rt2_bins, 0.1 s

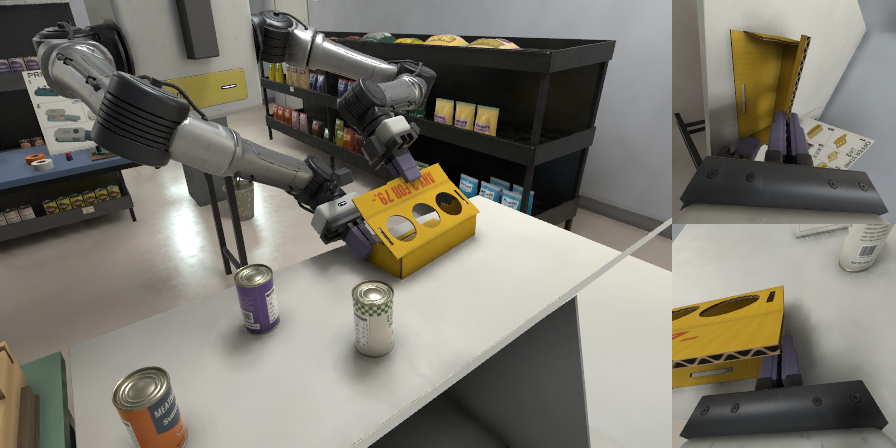R 564 3 27, 86 -6 -50, -7 -100 0, 2. L 551 138 117, 72 -5 -70, 69 -4 72, 2. Base. Camera 999 -463 411, -66 60 -46, 69 72 -6

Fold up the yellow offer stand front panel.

0 128 128 128 128 128 128 255 125 128 122 128 128 128 254 128 128 128
